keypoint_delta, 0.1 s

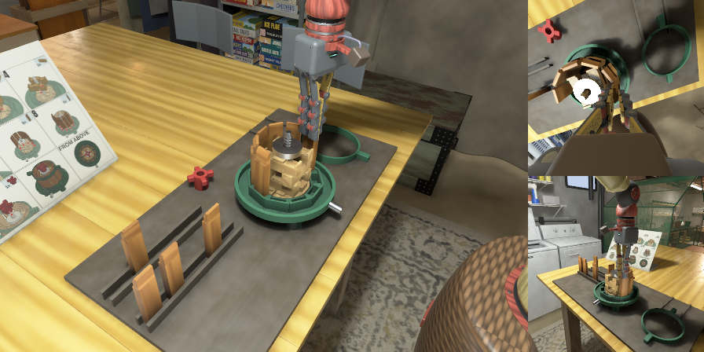R 105 385 633, 0 100 0, 78 0 63, 9. Camera 558, 1 63 78, 100 -2 0

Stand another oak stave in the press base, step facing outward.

R500502501507501505494501494
